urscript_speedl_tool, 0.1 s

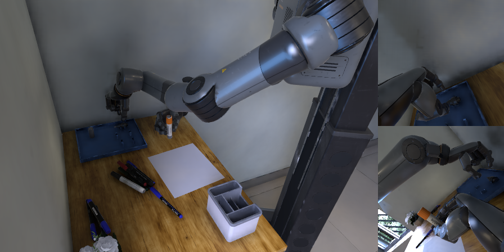R -47 533 770, 16 10 -98, -99 5 -16, 12, tips 17 31 123, 25 59 125, 6 60 124, -14 43 56. L -245 554 883, -7 100 -2, 64 3 -76, 17, tips 17 -23 123, 26 -70 125, 6 -44 74, -13 -40 67. Base. Camera 625, 3 56 83, 100 -5 0

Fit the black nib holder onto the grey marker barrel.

speedl(in_tool([0.000, 0.000, 0.000, 0.00, 0.00, 0.00]), a=5) # right
rq_move(255) # right
set_thumb([0.000, 0.000, 0.000]) # right
set_index([0.000, 0.000, 0.000]) # right
set_middle([0.000, 0.000, 0.000]) # right
set_ring([0.000, 0.000, 0.000]) # right
speedl(in_tool([0.002, 0.000, 0.026, -0.04, 0.01, 0.00]), a=5) # left
rq_move(209) # left
set_thumb([0.000, 0.000, 0.000]) # left
set_index([0.000, 0.000, 0.000]) # left
set_middle([0.000, 0.000, 0.000]) # left
set_ring([0.000, 0.000, 0.000]) # left
set_base([0.000, 0.000, 0.00])
